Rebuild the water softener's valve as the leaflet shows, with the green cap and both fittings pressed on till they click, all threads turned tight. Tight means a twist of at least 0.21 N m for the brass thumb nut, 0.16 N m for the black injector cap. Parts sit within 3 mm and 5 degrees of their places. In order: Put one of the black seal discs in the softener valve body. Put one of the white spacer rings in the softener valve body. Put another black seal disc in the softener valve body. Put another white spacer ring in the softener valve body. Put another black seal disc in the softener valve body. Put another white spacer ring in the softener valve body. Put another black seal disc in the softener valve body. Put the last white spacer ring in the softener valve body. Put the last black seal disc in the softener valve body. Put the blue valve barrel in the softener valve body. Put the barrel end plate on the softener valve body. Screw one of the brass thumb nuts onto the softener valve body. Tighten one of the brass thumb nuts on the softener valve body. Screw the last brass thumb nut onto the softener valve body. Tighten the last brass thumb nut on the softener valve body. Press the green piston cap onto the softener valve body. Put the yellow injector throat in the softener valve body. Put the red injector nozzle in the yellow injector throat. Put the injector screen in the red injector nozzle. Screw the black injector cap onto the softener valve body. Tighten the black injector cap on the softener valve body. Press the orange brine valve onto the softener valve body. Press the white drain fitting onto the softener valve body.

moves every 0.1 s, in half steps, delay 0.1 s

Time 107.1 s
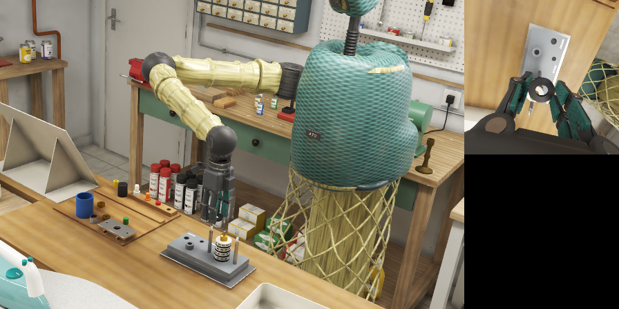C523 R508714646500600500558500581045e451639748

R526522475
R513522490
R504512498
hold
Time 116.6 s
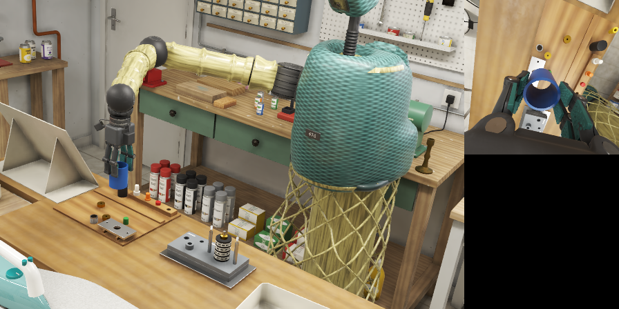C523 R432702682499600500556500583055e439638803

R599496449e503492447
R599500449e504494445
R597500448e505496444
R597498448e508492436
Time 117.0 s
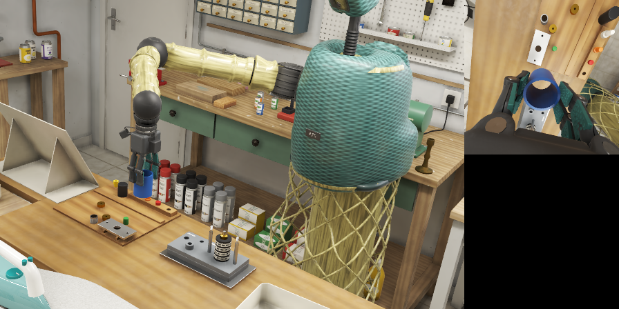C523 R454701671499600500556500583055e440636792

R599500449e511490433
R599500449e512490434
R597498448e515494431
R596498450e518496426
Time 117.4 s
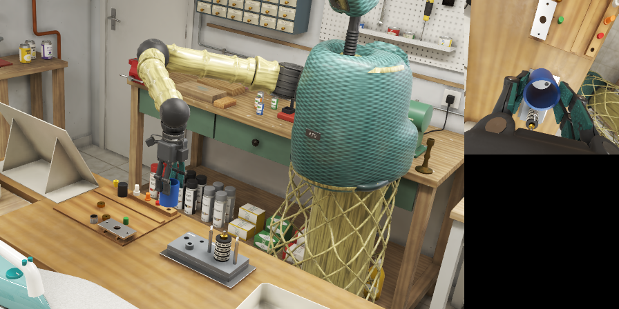C523 R472701661499600500556500583055e442634777

R599500449e521492426
R599500449e524492425
R596502450e527496425
R589504452e528500426
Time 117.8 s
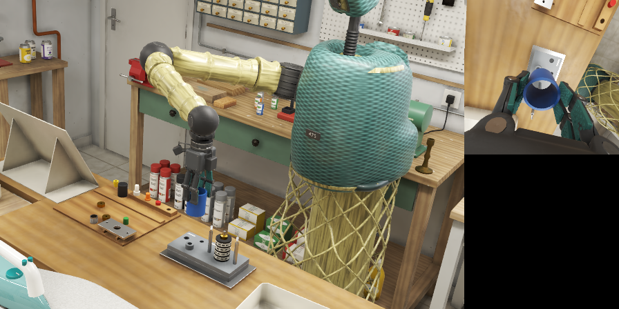C523 R496702649500600500556500583055e447633760

R584506455e528500433
R571510463e526502442
R556516472e521506456
R534520481e513514470
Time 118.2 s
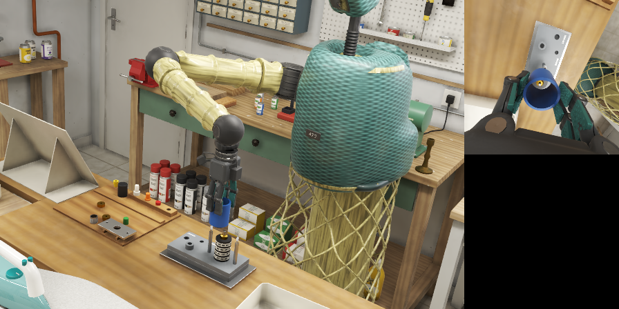C523 R513704640500600501556500583055e453633745

R517522490e504512488
R507514498
hold
hold
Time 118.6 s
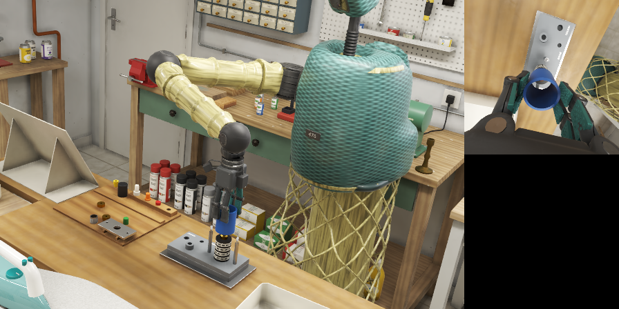C523 R517708638500600500556500583055e455635740

hold
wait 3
R497498500
hold
hold
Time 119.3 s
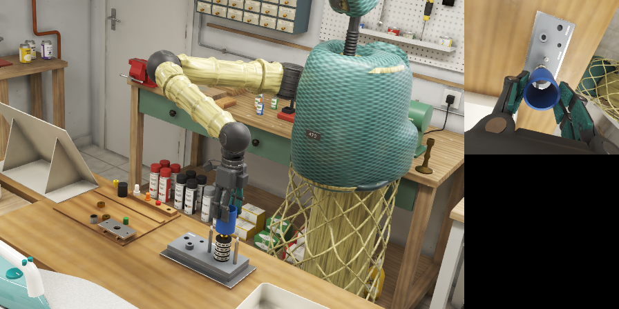C523 R516707638500600500556500583055e455634740

hold
R503514500
R503528500
R500530500
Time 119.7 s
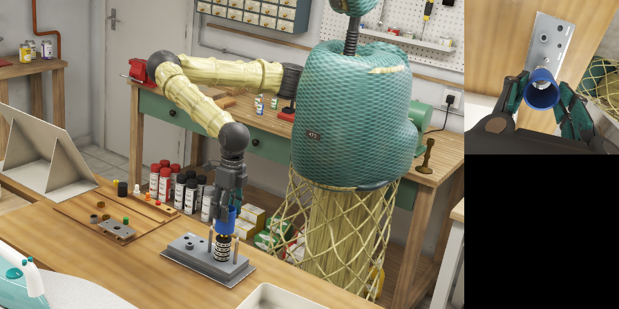C523 R516708638500600500556500583055e455635740

R500522500e497516500
R502516501e497516500
R500512500
R500510500
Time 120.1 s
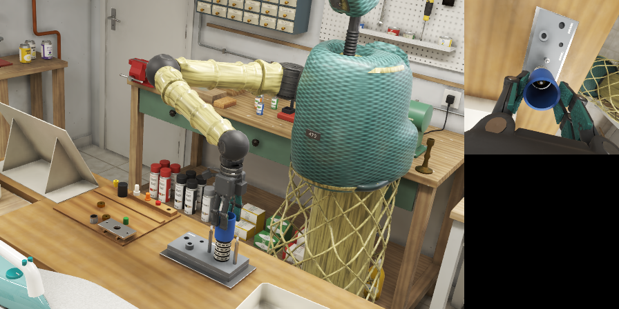C523 R516714638500600500556500583055e455638740

R503510500
hold
R500500500
hold
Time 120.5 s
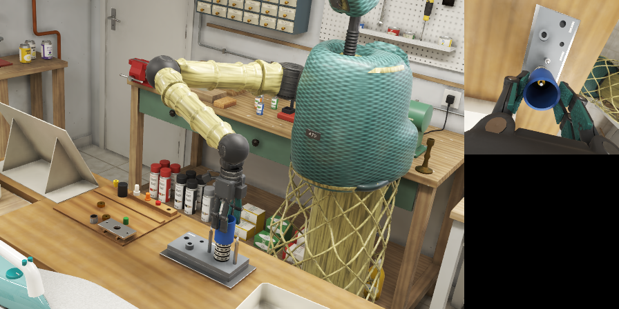C523 R517716638500600500556500583055e455639739

R500500500
R500502500
R500510500
R500520500
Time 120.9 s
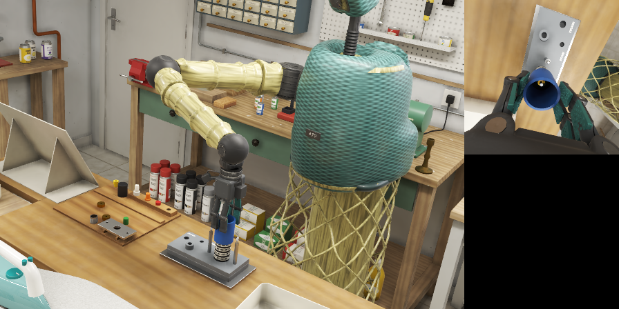C523 R516716638500600500556500583055e455639739

R502524501
R500520500e500518497
R500512500
hold
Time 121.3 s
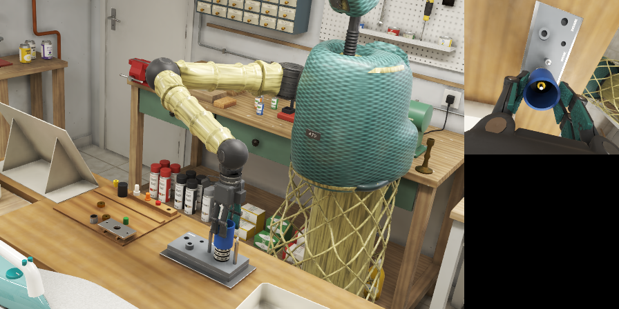C523 R516721638500600500556500583055e455641739

hold
hold
R501510498
R500522500
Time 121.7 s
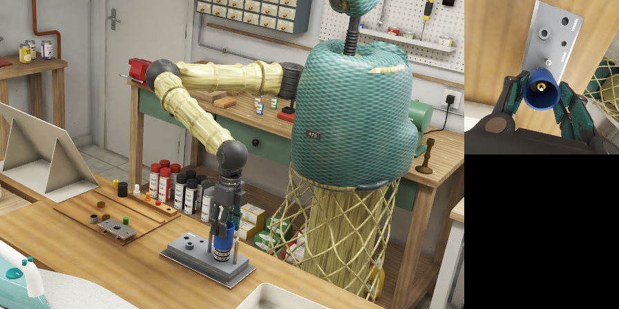C523 R516721638500600500556500583055e455642739

R500526500
R502522501
R502512501
hold
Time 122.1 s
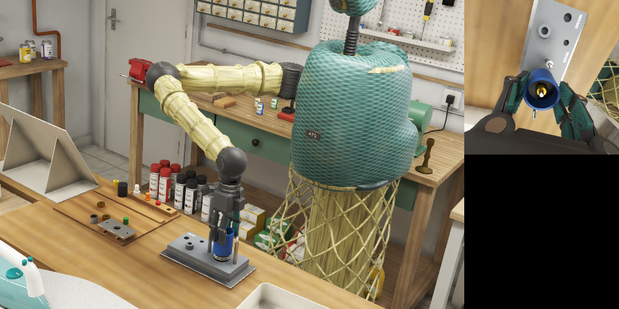C523 R516727638500600500556500583055e455644738

hold
R500512500e498512503
R500526500e500522497
R500528500
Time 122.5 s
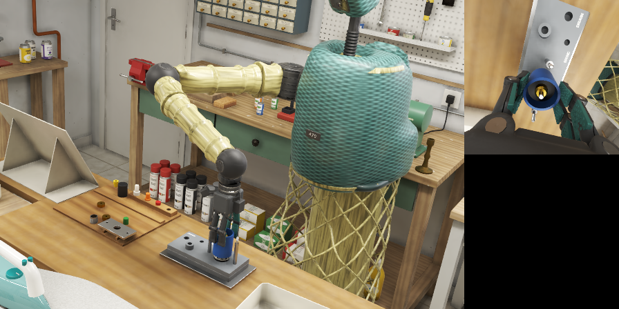C523 R516729638500600500556500583055e455645738

R501518498
R502512501
hold
hold
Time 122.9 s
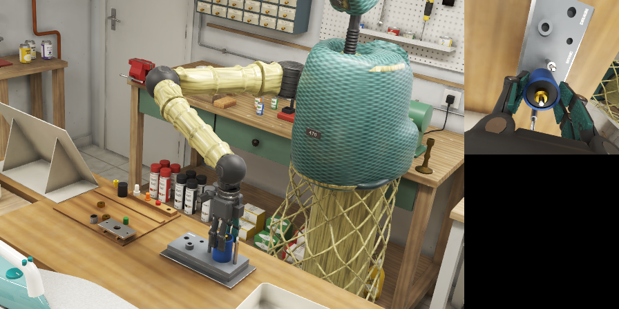C523 R516732638500600500556500583055e455647738

R500504500500500500511
hold
hold
hold
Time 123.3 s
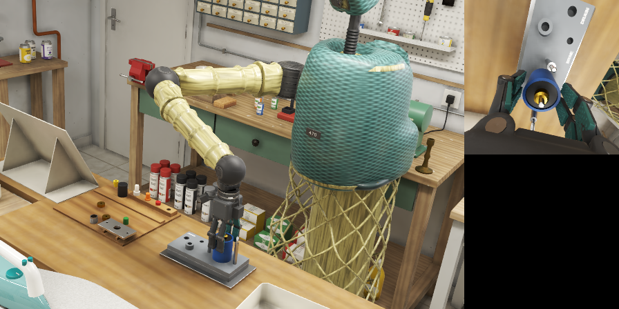C523 R516732638500600500556500583066e455648738

R500484500
R500464500
R499440502e498472506
R495420504e495462514
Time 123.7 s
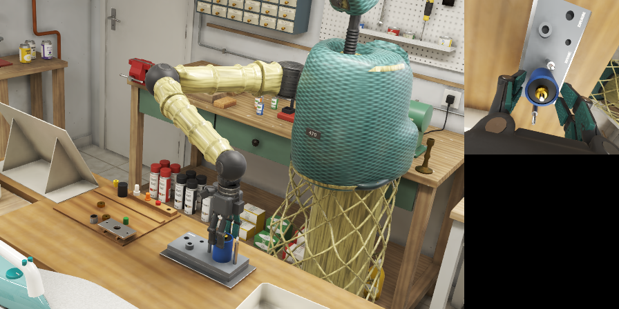C523 R516727638500600500556500583066e455645738

R470424513e487460530
R437450527e476476555
R411474538500502500500e469490571
R403488542e468496576
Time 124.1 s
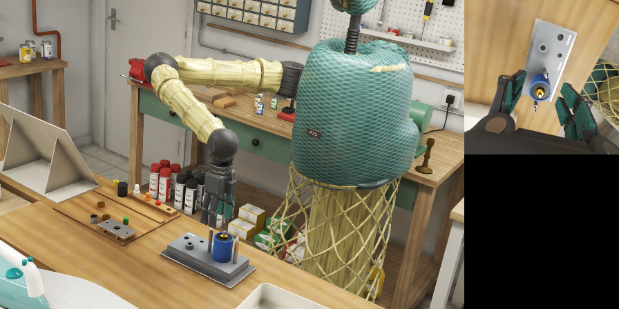C523 R509714641500600500556500583066e452638746

R403496542e471502571
R406500542e474504571
R405500543502502501500e478502569
R403500542e480502570
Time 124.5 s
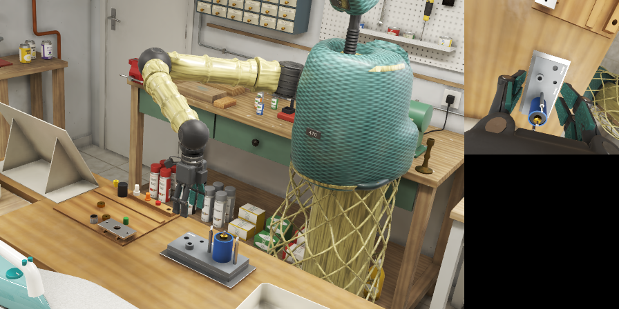C523 R485713651500600500557500582066e445638762

R403500542e482506567
R406498542e485506564
R406502542500502500500e488504559
R403502542e491502556
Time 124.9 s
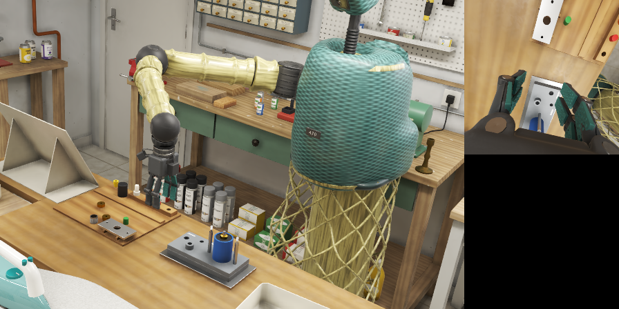C523 R467713659500600500557500582066e441639776

R405508543e491510551
R406516542e492512547
R413532539e494516538
R421550535502502501500e495522529
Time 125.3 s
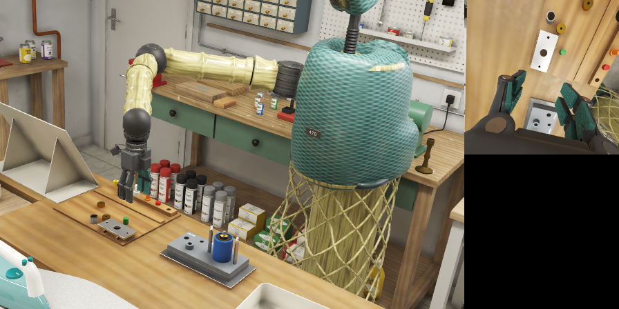C523 R443715670501600500558500581066e439641788

R437566527e497530520
R462576517e498534509
R484576508e500532500
R496566502e499526494
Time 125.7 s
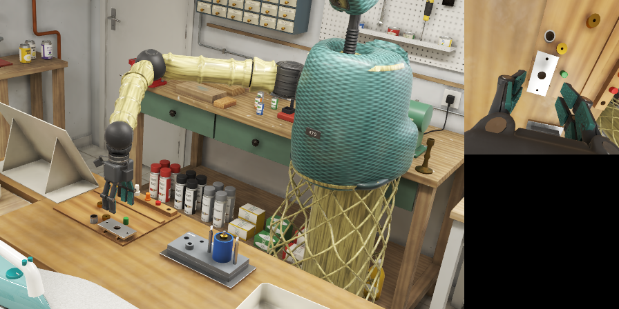C523 R431731675501600500559499581066e438647792

R501552498e499524494
R501538498
R503528500
R501508498
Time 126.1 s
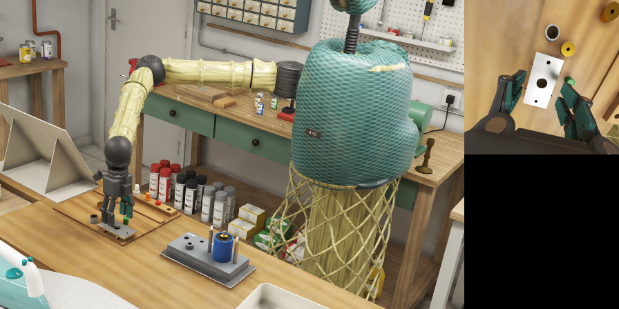C523 R430741675500600500559499581066e438653791

hold
R502498501
hold
R500508500
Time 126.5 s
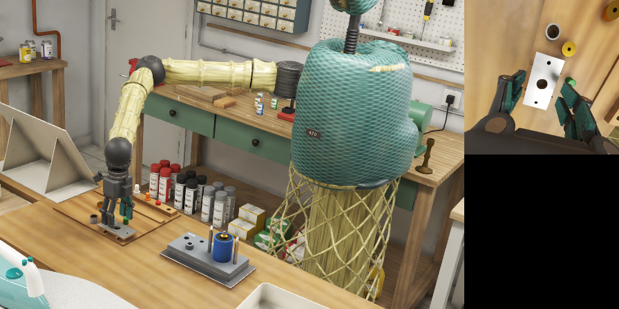C523 R430742675500600500559500581066e438653791

R502526501
R502536501
R503530500
R503518500e500514500
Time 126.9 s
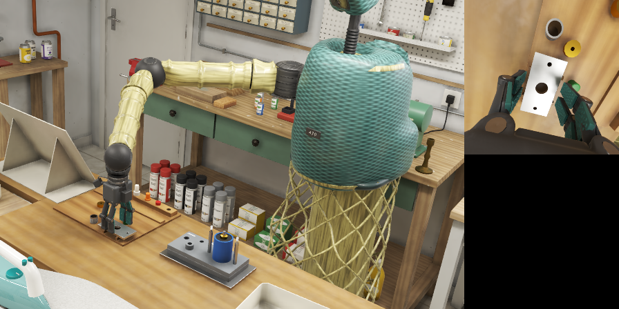C523 R430748675500600500559500581066e439654790

hold
hold
hold
R500500500500500500486
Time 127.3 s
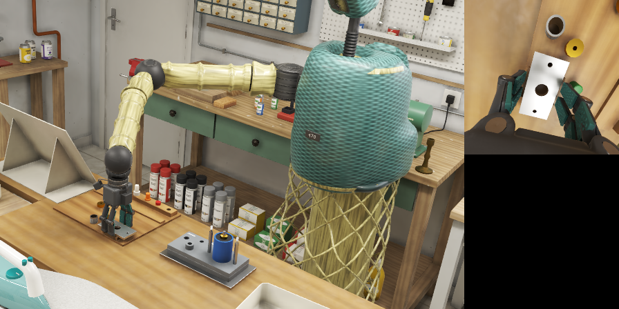C523 R430749675500600500559500581066e439656790

hold
hold
hold
R503492500
R503476500500500500492
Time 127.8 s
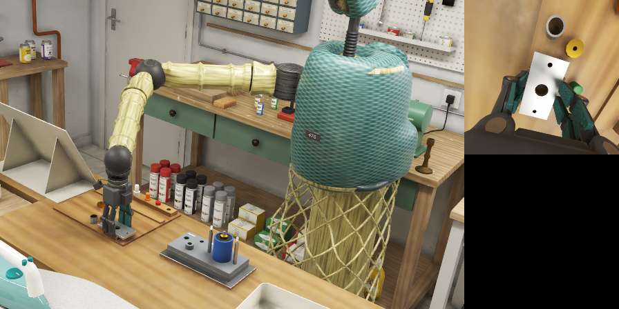C523 R430749675500600500559500581058e439656790

R501464498
R500462500
R502474501
R503488500
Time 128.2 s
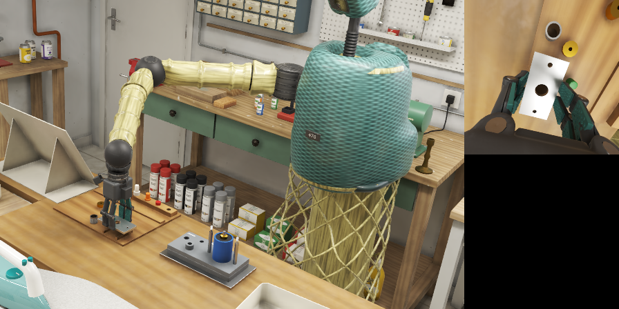C523 R430743675500600500559500581058e438653791

R501496498
hold
hold
hold
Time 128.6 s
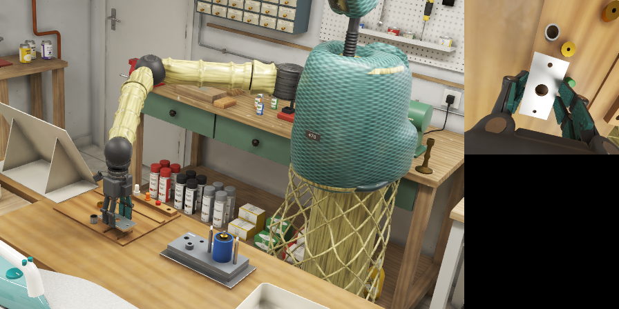C523 R430742675500600500559500581058e438652791

hold
R503498500
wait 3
R501474498
R501448498
R504424498e500470513
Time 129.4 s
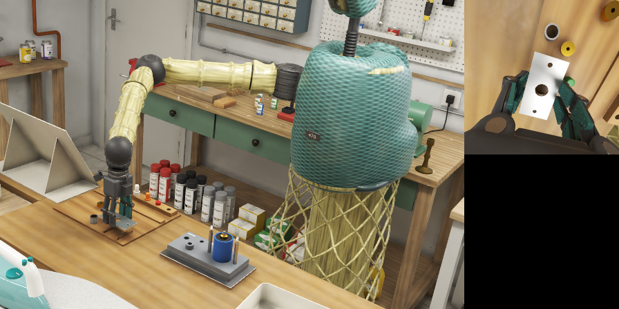C523 R431740675500600500559500581058e438651791

R512412497e501468508
R530410487e503462500
R552420477e504466488
R574438465e505472474
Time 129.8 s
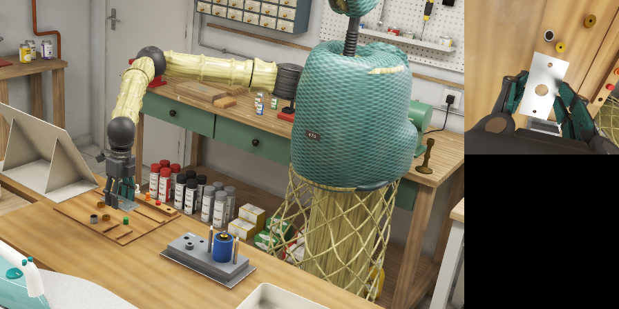C523 R434722674500600499559500581058e439644793

R589460459e506478462
R594482458500498500500e507486450
R595492457e509488449
R595496457e509494444
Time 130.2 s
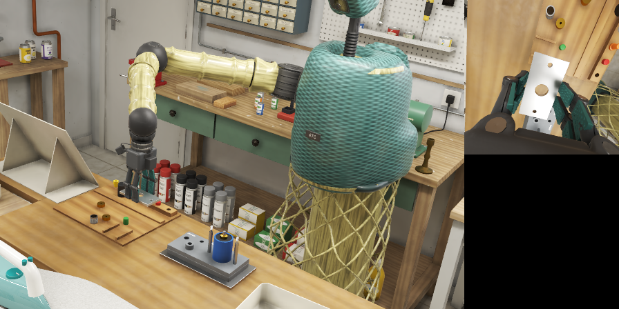C523 R452713666500600500558500581058e440639785

R597498458e511498443
R597500458500498500500e513496440
R597498458e517492435
R598498456e518492436
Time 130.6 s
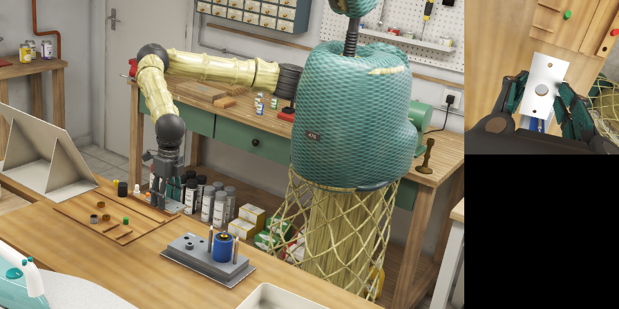C523 R470713658500600500558500581058e443637772

R597498458e521498433
R595500457500498500500e522498434
R594502458e526494432
R590504460e528498433
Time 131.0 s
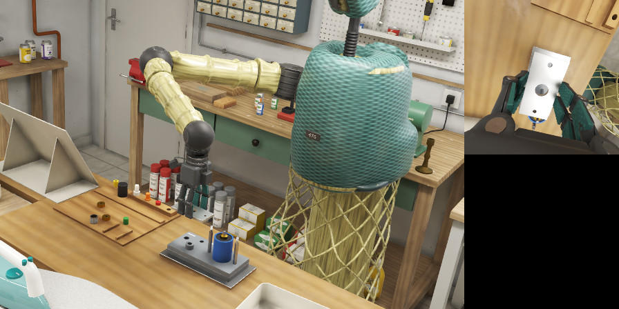C523 R491713649499600500557500582058e447636757

R582506464e527504438
R567510471498498499500
R552514477
R534520485
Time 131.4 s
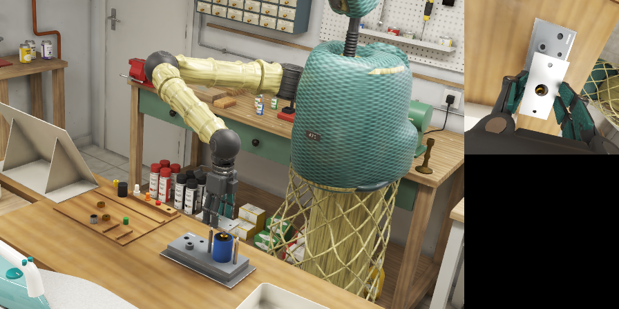C523 R511715640499600500556500583058e453636743

R518520493
R506512499
hold
R500500500
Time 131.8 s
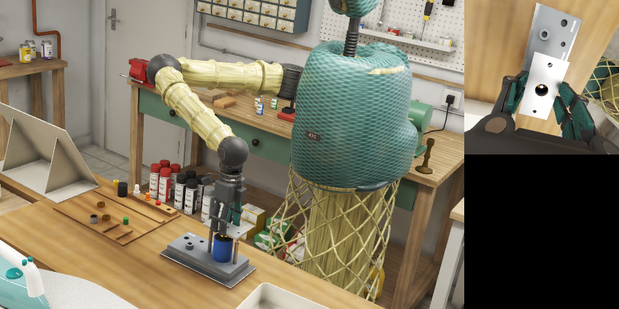C523 R516718638499600500556500583058e455637739

hold
hold
hold
hold
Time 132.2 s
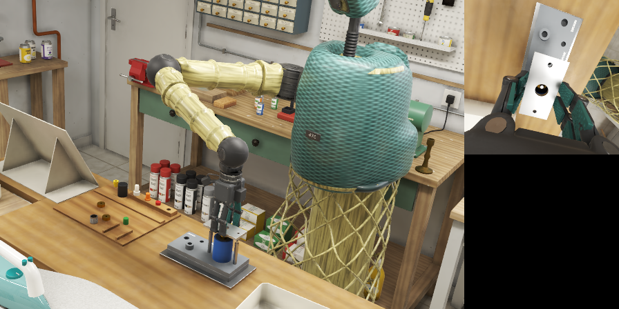C523 R516719638500600500556501583058e455637739

R499498502
hold
hold
hold
R501502498e500512497
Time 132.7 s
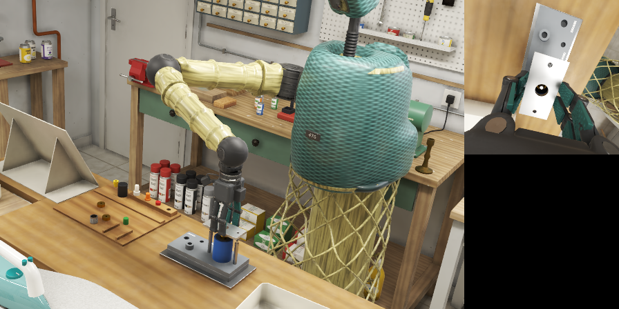C523 R516719638500600500556501583058e455637739

R501504498e500512497
R500506500
R502506501
R502508501
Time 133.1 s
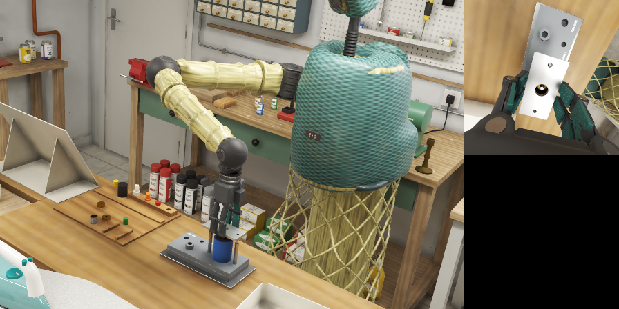C523 R516720638500600500556500583058e455639739

R500508500
hold
hold
hold
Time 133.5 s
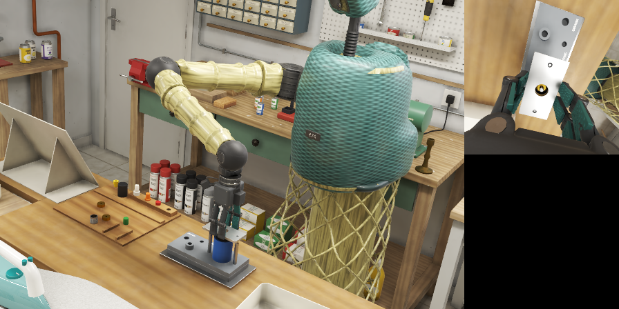C523 R516721638500600500556500583058e455640739

R503504500
R503510500
R500514500
R500514500
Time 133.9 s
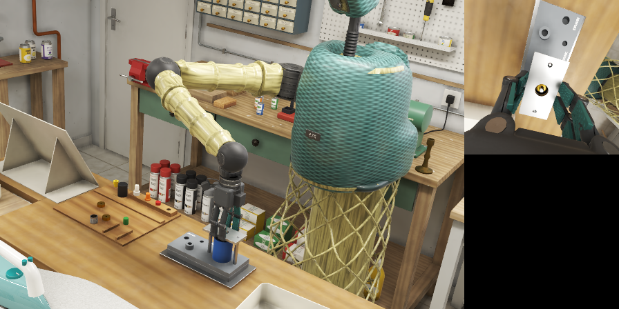C523 R516723638500600500556501583058e455640739

hold
R502502501
hold
hold
R500504500
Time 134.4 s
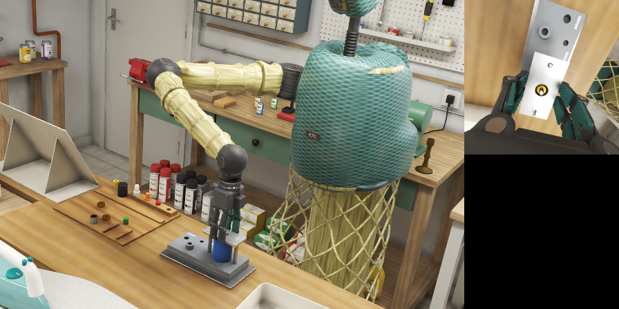C523 R516725638500600500556501583058e455641738

R500510500
hold
R500504500500500500500
hold
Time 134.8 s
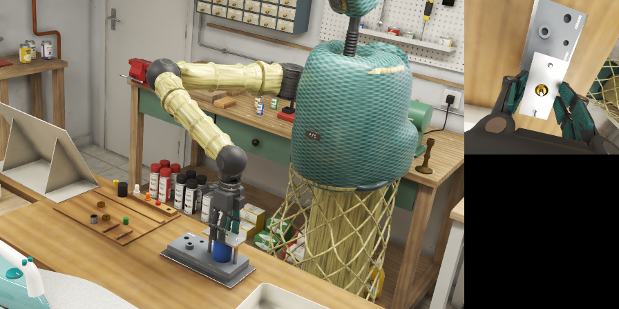C523 R516725638500600500556500583058e455641738

hold
R500504500500500500510
R500504500500500500508
hold
hold
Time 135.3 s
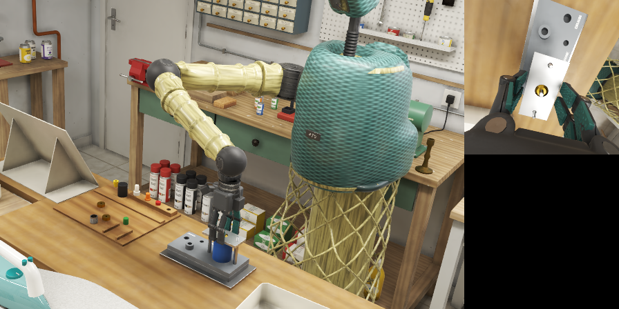C523 R516726638500600500556500583066e455641738

R502486501e499500502
R503462500e499488504
R487446510e493476520
R461444528e481470546
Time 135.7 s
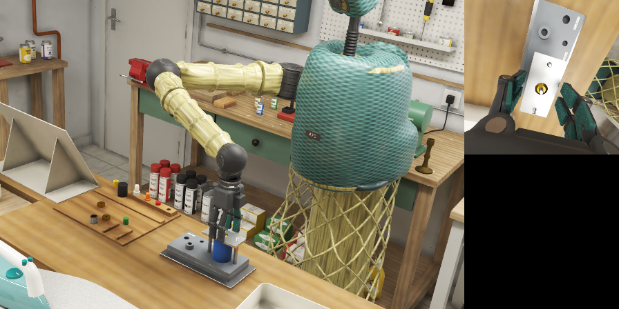C523 R516722638500600500556500583066e455640739

R435456546e469476571
R418476559e463490585
R412490564500500500474e464498591
R411496565e467498593
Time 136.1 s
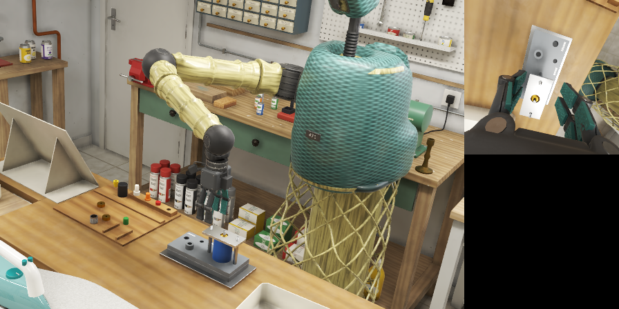C523 R503713647500600500556500583066e449636753

R412498566e471506591
R411500565e476504588
R411502565e480506586
R411500565e485506584
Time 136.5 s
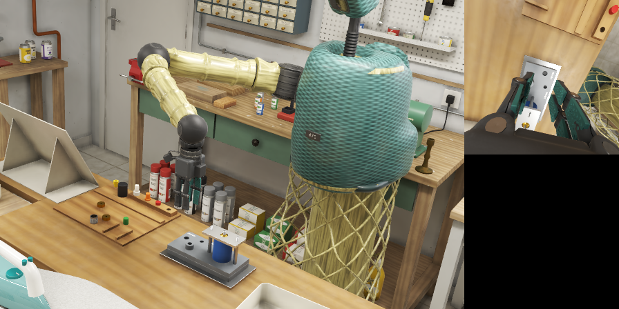C523 R484713661500600499556501583040e442636773

R413500565e489504582
R413498565e491506581
R411498565e494512578
R411500565e497508578
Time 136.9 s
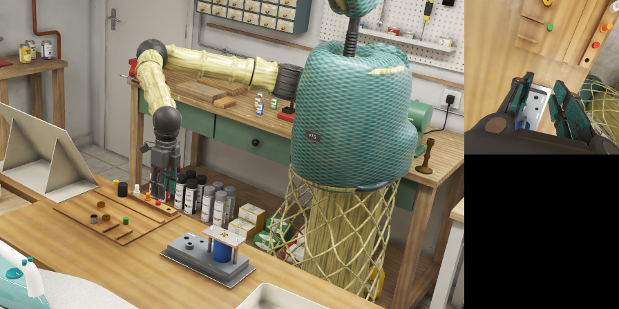C523 R464713676500600499556501583040e439638793

R412500564e500506570
R412498564502500501500e501510571
R411500565e503508565
R412502566e505508564
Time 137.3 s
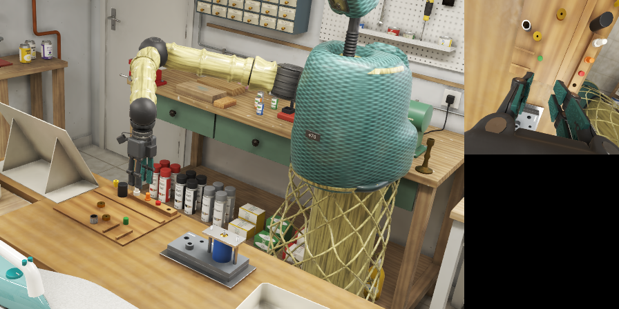C523 R444713690500600499556500583040e439640810

R413506565e505512559
R413512565e507510553
R416526562e506516545
R422542557e505520536
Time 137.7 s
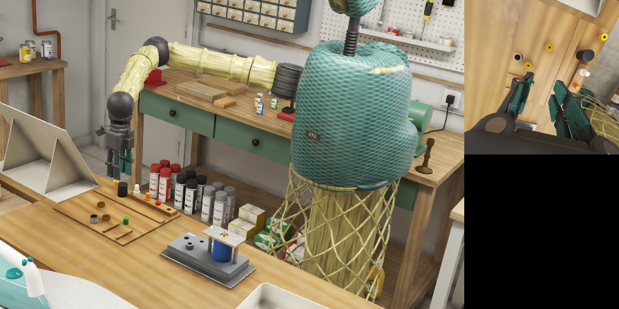C523 R424714704500600500556500583040e440642823

R439562544e504522525
R460580530e500528507
R479582514502498501500e498524499
R495574504e498522493
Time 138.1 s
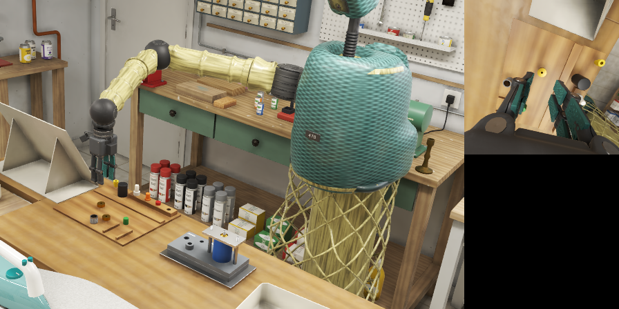C523 R410727714500600500556500583040e441647828

R503558500499500502500
R503542500
R503524500
R503510500
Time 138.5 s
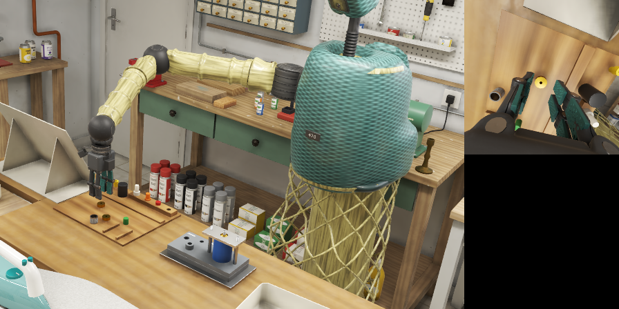C523 R409741715500600500556500583040e440651827

hold
hold
R501498498
hold
R502498497
